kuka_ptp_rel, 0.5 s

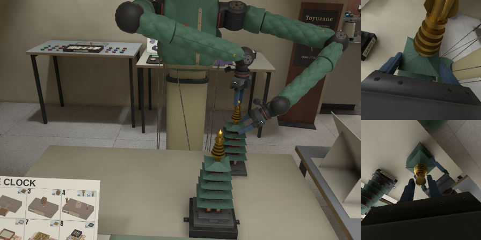R joints 96 3 -108 109 90 -71 -128, 534 238 366, 0 0 -100, -80 60 0, 32. L joints 63 73 -99 119 129 -34 -86, 535 257 236, -2 -82 -58, -100 3 0, 92. Torso joints 842. Base. Camera 1816 -12 889, -90 -1 -44, -2 100 3

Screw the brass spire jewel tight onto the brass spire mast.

R: PTP_REL {A1 -0.04, A2 -0.08, A3 0.01, A4 -0.19, A5 0.10, A6 -0.09, A7 -0.47}
R: GRIP(19.2)
L: GRIP(87.7)
